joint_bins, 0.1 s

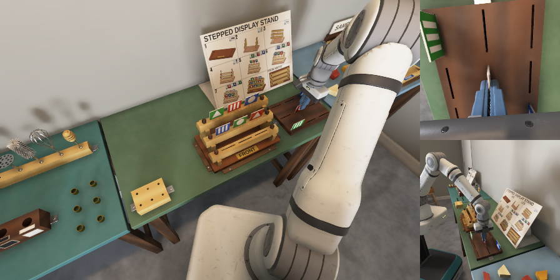R joints 11 42 92 0 46 41, 637 -112 46, 0 0 -100, 79 61 0, 1. Torso joints 435. Camera -7 162 673, 54 10 -83, 18 -98 0

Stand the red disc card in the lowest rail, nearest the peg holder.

128 124 128 128 132 128 1 128
